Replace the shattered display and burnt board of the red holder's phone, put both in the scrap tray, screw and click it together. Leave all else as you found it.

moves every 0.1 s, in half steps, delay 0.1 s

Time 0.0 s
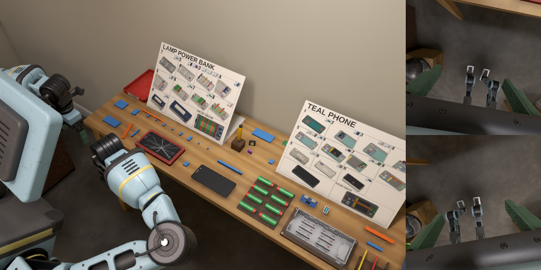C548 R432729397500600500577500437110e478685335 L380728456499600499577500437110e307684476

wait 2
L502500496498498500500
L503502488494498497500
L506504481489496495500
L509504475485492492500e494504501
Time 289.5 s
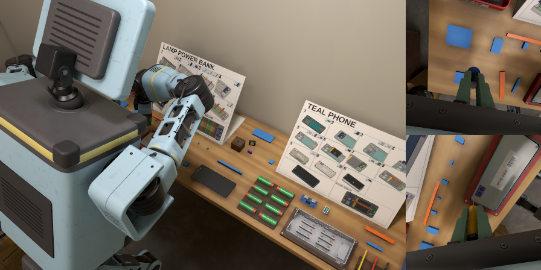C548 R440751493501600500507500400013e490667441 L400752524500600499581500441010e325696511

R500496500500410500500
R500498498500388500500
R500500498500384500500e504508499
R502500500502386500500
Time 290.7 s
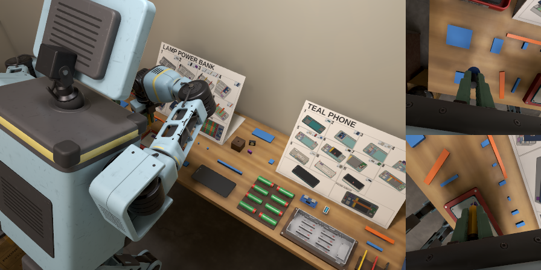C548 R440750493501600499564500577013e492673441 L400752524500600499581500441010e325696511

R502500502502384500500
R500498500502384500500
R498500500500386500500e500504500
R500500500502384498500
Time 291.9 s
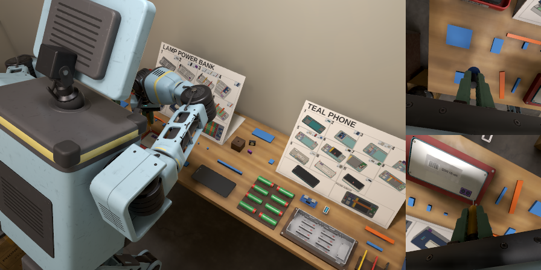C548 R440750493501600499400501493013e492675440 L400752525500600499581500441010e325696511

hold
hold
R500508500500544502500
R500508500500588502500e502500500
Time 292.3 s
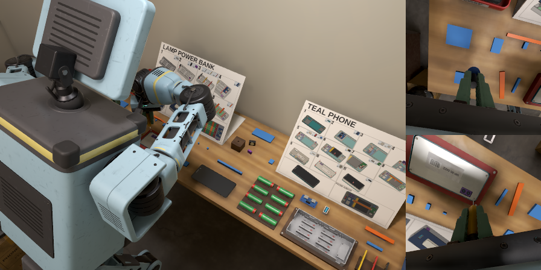C548 R440750493501600499400501496013e492675440 L400752524500600499581500441010e325696511

R500508500500606500500e500498500
R500508500500608500500e498498502
R500508500500608500500
R500508500500608500500
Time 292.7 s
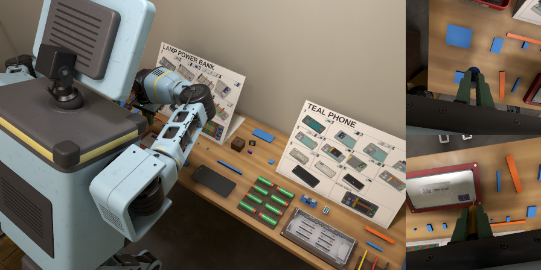C548 R440750493501600499419501558013e492675441 L400752524500600499581500441010e325696511

R502508502500608500500e500498500
R502508502500608500500e498496502
R502508500500608500500e500496500
R502508498500608500500e500498500
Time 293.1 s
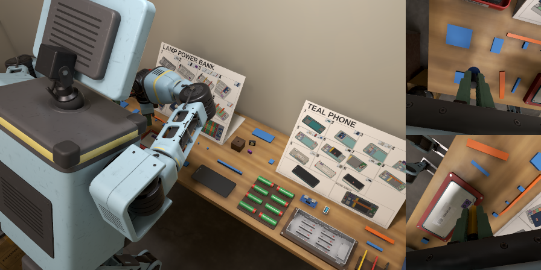C548 R440751493500600499494501600013e492674441 L400752524500600499581500441010e325696511

R502506498498608500500e498498502
R502506500496608499500
R502506498496608499500
R502506498498602500500e496494501
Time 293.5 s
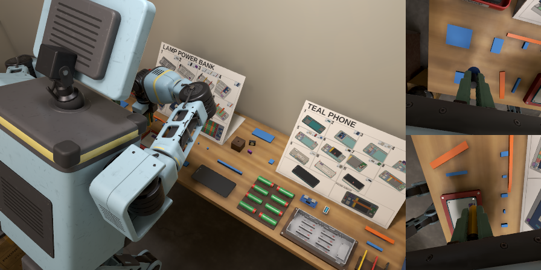C548 R440751493500600500559500581013e492673441 L400752524499600499581500441010e325696511

R502506498498578500500
R500506498498552498500
R500504498498540498500
R502504498498536500500
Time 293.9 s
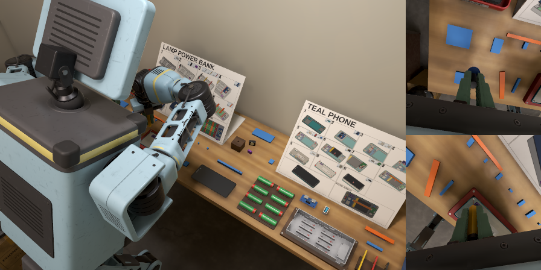C548 R440751493500600500593500536013e491672441 L400752524500600499581500441010e325696511

R500504498498536500500
R500504498498540500500
R500504498498564500500e496492501
R500504498498592500500
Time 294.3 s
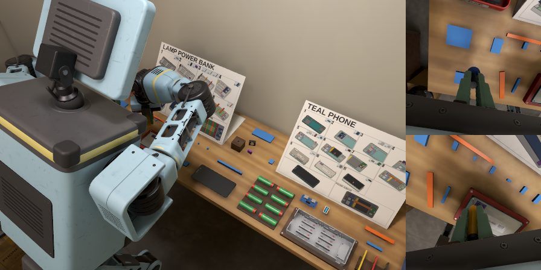C548 R440751493501600500600499504013e491672441 L400752524500600499581500441010e325696511

R500504498498606500500
R500504498498606500500e496494501
R500504500498608500500
R500500500500466500500
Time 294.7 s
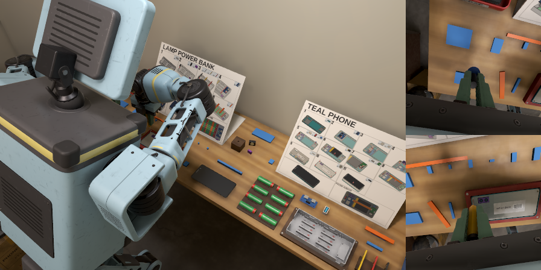C548 R440751493501600500581499442013e491670441 L400752524500600499581500441010e325696511

hold
R500500500502442500500
hold
hold
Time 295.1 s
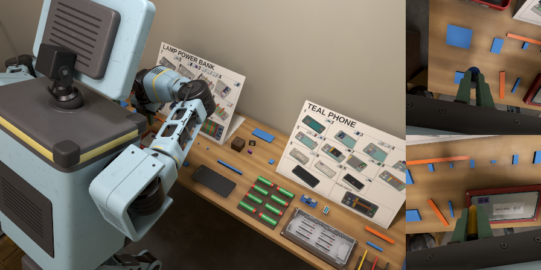C548 R440751493500600500589500455013e491671441 L401752524500600499581500441010e325696511

R500502500
R500504500
R500506502498500500500
hold
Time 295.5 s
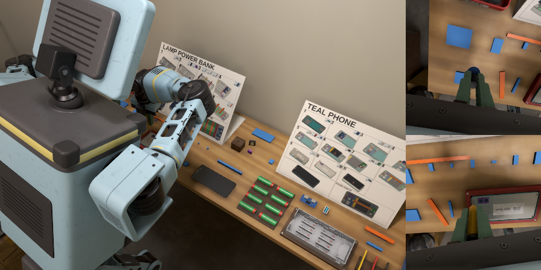C548 R440751493501600500589499455013e491671441 L400752524500600499581500441010e325696511

R500506500
hold
hold
R500506500500538500500
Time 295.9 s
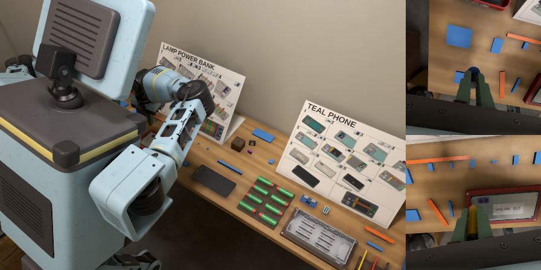C548 R440751493501600499589499455013e491672441 L400752524500600499581500441010e325696511

R500506500500576500500e496496503
R500506500500592500500
R500506500500590500500
R500500500500480500500e500500500
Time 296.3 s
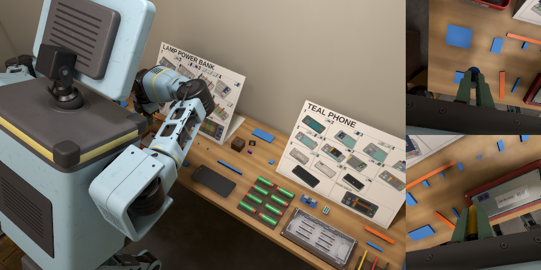C548 R440751493501600499555499416013e491671441 L400752524500600499581500441010e325696511

hold
hold
R500502500500498500500
hold
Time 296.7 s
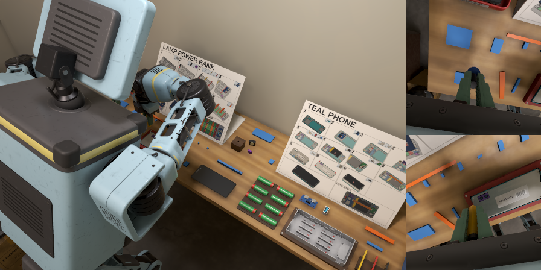C548 R440751493501600499568499427013e491671441 L400752524500600499581500441010e325696511

R500500500
R500498500
R498494498
R498490498
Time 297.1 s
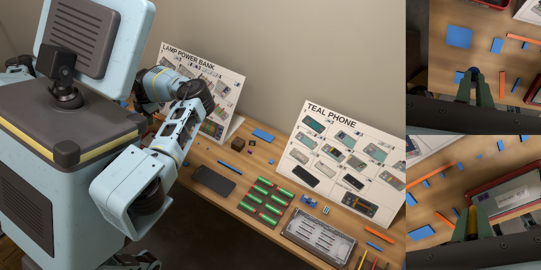C548 R440751493501600499568499427013e491671441 L400752525500600499581500441010e325696511

R500488498500490500500
R500490498502450500500
R498492498502412500500e504500499
R497496496500396500500e502500498
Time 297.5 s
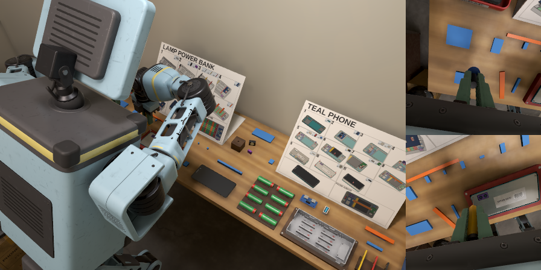C548 R440748493501600500584499446013e492670441 L400752525500600499581500441010e325696511

R495496491500392500500
R493498489500392500500
R492498487502392500500e504500499
R490498485502392500500e504496499
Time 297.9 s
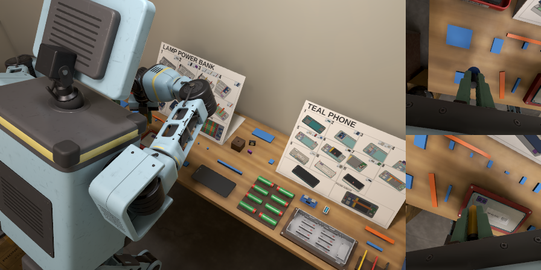C548 R439748491500600499598500522013e493671440 L400752524500600499581500441010e325696511

R490496485502392498500e504500499
R488498484500392498500e502504498
R488498484500392500500e500502500 L500500500
R486500484500390500500e500502500
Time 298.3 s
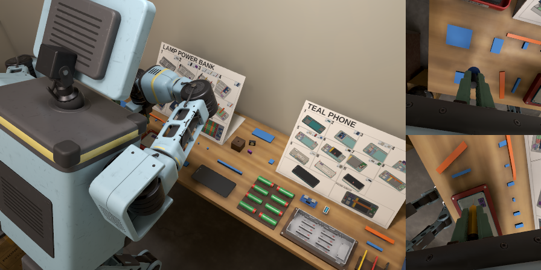C548 R436747488501600500552500586013e493671440 L400752525500600499581500441010e325696511

R488500484500392500500e500502500
R488498484500392500500e502502498
R488498484502392500500e502502498
R490500485502392500500e500502500
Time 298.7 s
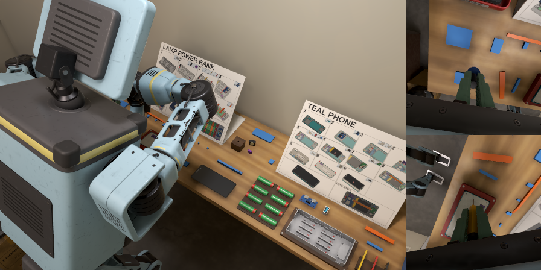C548 R434747485501600499484501599013e493671440 L400752524500600499581500441010e325696511

R492502487502392500500
R491502491500392500500e500502500
R493502493500392500500e498500502
R495502493502392500500
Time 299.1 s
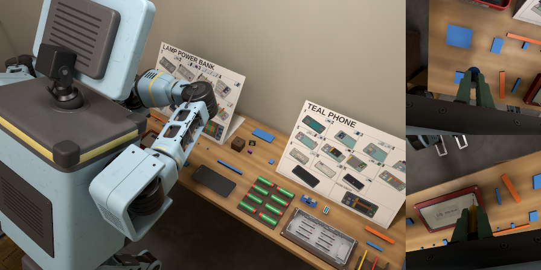C548 R432747482501600499417501556013e493672440 L400752524500600499581500441010e325696511

R497502496502400500500
R498500500500440500500
R500500500500480500500
hold
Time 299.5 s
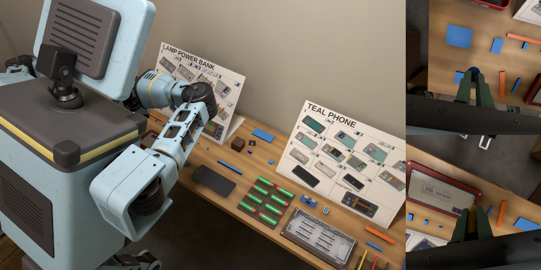C548 R431747481501600499400501493013e493673440 L400752524500600499581500441010e325696511

R500500500500500500500
hold
R500502500
R500508500
R500512500500498500500
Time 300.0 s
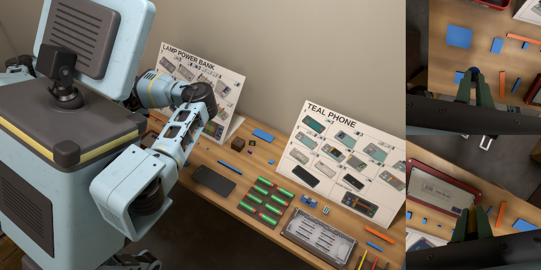C548 R431748481501600499400501493013e493673440 L400752524500600499581500441010e325696511

R500510500
R500508500
R500506500
R500504500500510500500e498494502
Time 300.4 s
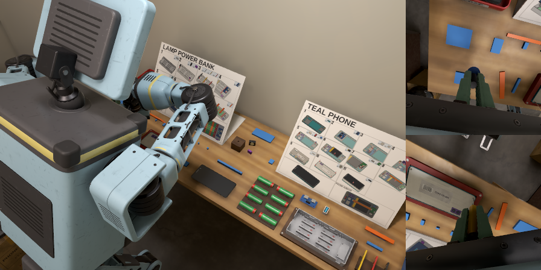C548 R431750481501600499400501492013e493675440 L400752524500600499581500441010e325696511

R500504500500552500500e498494502
R500504498500594500500
R500504500498612500500
R500504500498616500500e498500500
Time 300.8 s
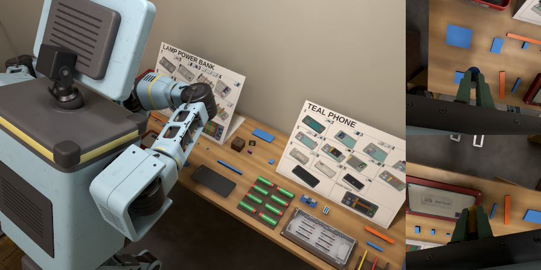C548 R431750481501600500407501537013e493674440 L400752524500600499581500441010e325696511

R500504500498618500500
R502504500498616500500e500498500
R502504498498616500500
R502504498498616500500
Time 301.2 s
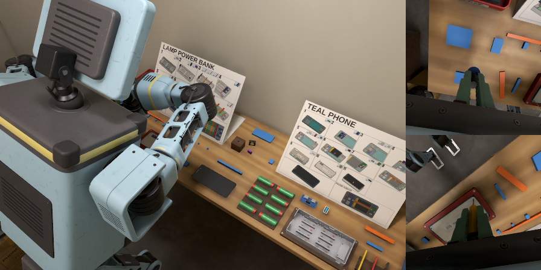C548 R431750481501600499458501591013e493674440 L400752524500600499581500441010e325696511

R502504498498618500500e498498500
R500504498498616500500
R498504498498616498500
R500504498498616500500e498500502
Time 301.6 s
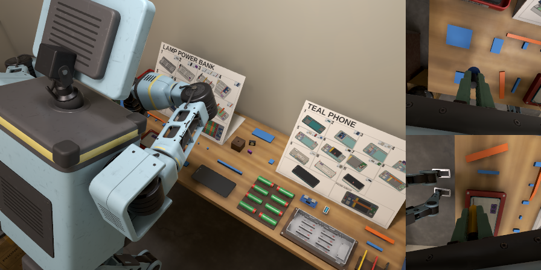C548 R431750481501600500551500586013e493673440 L400752524500600499581500441010e325696511

R500504498498616502500
R500504498498616502500e500500502
R498504498498616500500
R498504498498614500500e496498501
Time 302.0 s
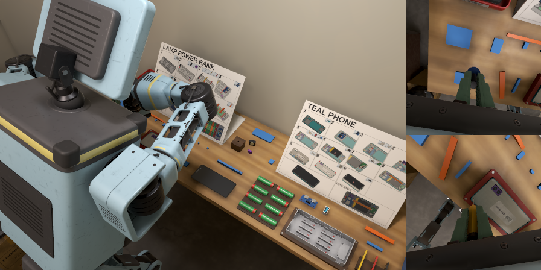C548 R431750481501600500596499528013e493673440 L400752524500600499581500441010e325696511

R500504498498616502500
R500504498498616502500e500500500
R500504498498614502500
R498504500498614500500e496498501
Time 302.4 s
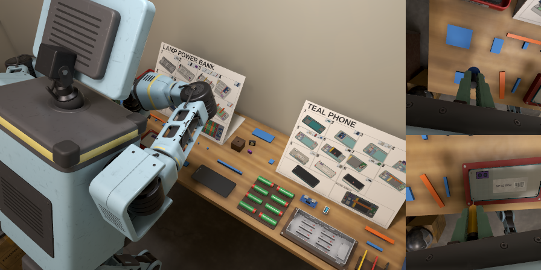C548 R431750481501600500578499437013e493672440 L400752524499600499581500441010e325696511

R500504498498616502500
R500504500498604502500e498498502
R500504500498564502500
hold
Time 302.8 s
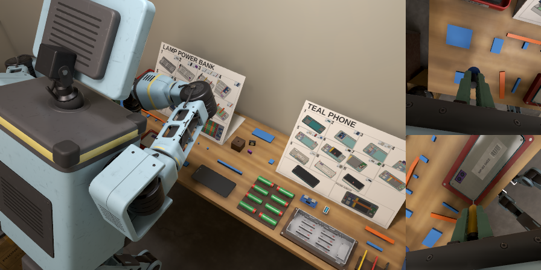C548 R431750481501600500512499401013e492671440 L400752524499600499581500441010e325696511

hold
R498504498500500500500
hold
hold
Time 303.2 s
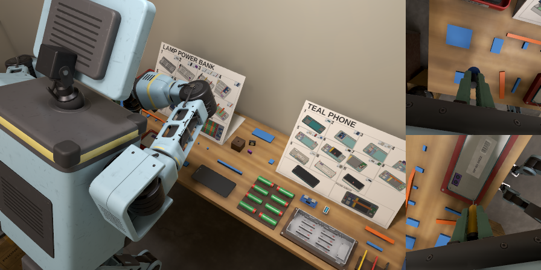C548 R431750481501600500507500400013e492671441 L400752524500600499581500441010e325696511

R498500500
R500496500498490502500
R500496500500450502500
R498498500500410500500
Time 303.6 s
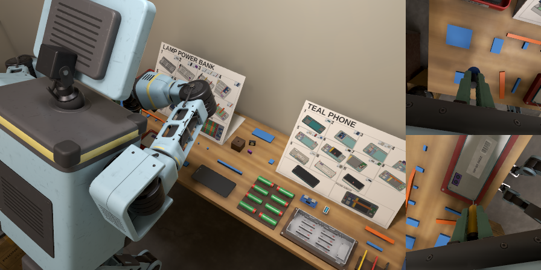C548 R431750481501600499514499401013e493672440 L400752525500600499581500441010e325696511

R498498498502390500500e498500500
R498498498500386500500
R500500498500384500500
R502502500500384500500e502504500
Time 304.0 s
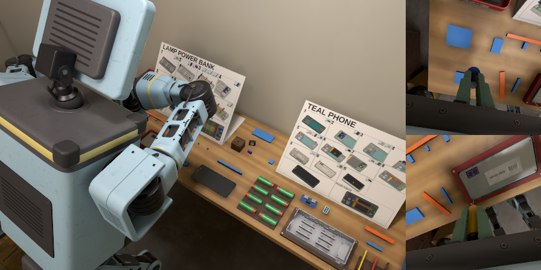C548 R431749481501600499581499442013e493673440 L400752524500600499581500441010e325696511

R502500500502384500500
R502500500502386500500e500498500
R500500500500386500500
R500500502500384500500
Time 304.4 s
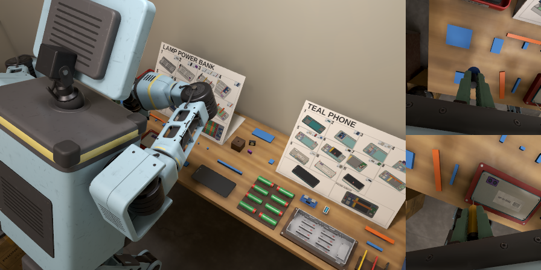C548 R431750481501600500599499513013e493673440 L400752524500600499581500441010e325696511

R500500500500384500500e500502500
R502498500502386500500
R500500500502386500500
R500502500502384500500e500500502
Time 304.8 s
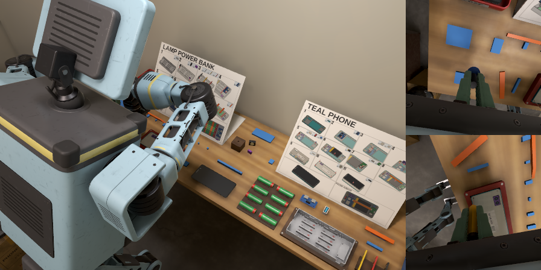C548 R431749481501600499546501589013e493674440 L400752524500600499581500441010e325696511

R500500502502384500500
R500498500502384500500
R500498500502384500500e498498500
R500500500502384500500
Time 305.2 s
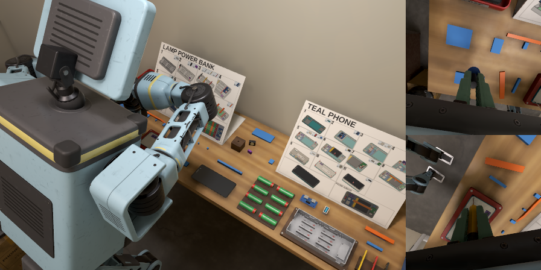C548 R431749481501600499463501593013e493674440 L400752525500600499581500441010e325696511

R500500502502386500500
R500502502500384500500e498502502
R500500500502384500500
R498500500502392500500
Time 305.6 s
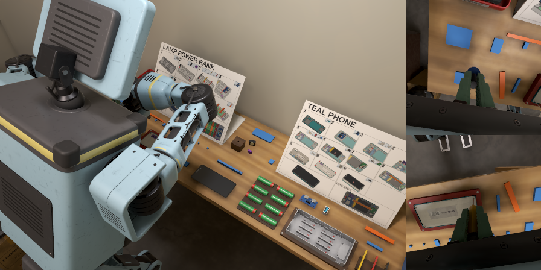C548 R431749481501600499406501533013e493674440 L400752524500600499581500441010e325696511

R500504498502432500500
R500510500500484500500
R500508500498544500500e496498501
R500506500498590500500e496496501
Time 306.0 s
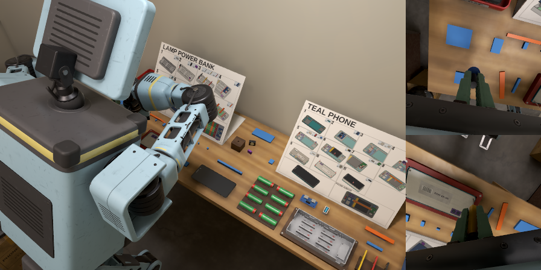C548 R431750481501600499400501499013e493674440 L400752524500600499581500441010e325696511

R500506498500612500500
R500506498500616500500
R500506500498618500500e498500502
R500506500498618500500
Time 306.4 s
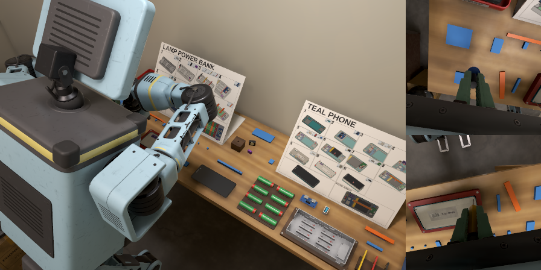C548 R431750481501600500429500571013e493674440 L400752524500600499581500441010e325696511

R500506500498618500500
R502506500498616500500e500500500
R502506498498616502500
R500506498498618500500
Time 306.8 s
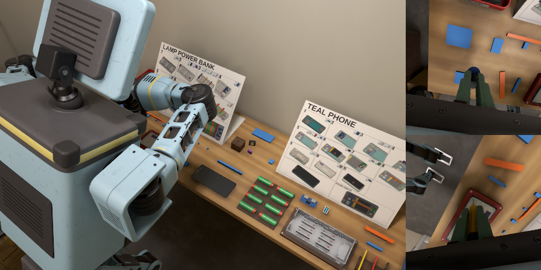C548 R431750481501600500507500600013e493674440 L400752524500600499581500441010e325696511

R500506498498618500500e498500502
R500506498498618500500
R500506498498618500500
R500506498498618500500e498502500
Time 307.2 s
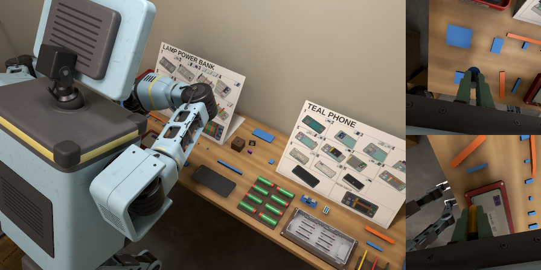C548 R431750481501600500574499568013e493674440 L400752524500600499581500441010e325696511

R500506498498618502500
R500506498498616502500e498500502
R500506500496618501500
R498506500496618499500
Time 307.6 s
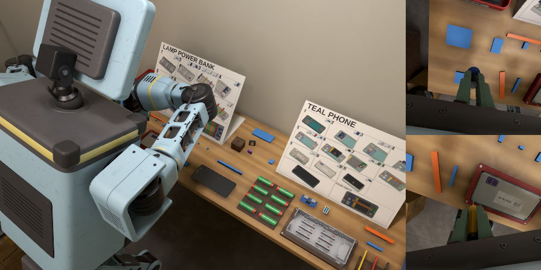C548 R431750481501600500598499478013e493674440 L400752524499600499581500441010e325696511

R498506498498618500500e496500501
R498506498500618500500
R500506500498616502500e500500500
R500506500498608502500
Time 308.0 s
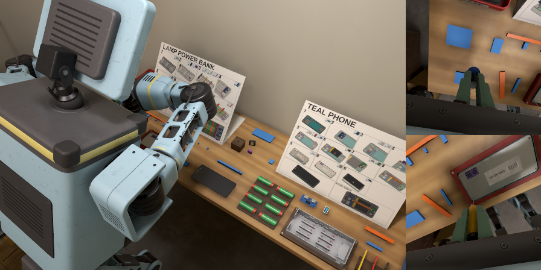C548 R431750481501600500556499417013e493673440 L400752524500600499581500441010e325696511

R498506498500570500500
R498506498500528500500
hold
hold
